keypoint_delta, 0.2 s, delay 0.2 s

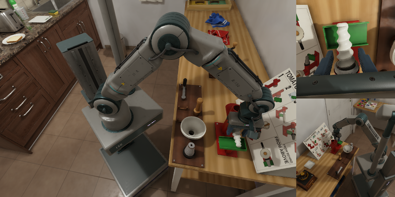R 335 627 310, 3 100 -1, -98 3 19, 50. Base. Camera 1571, -6 76 64, 100 8 0

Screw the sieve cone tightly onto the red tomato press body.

R491477492511499498487500501 B500500500
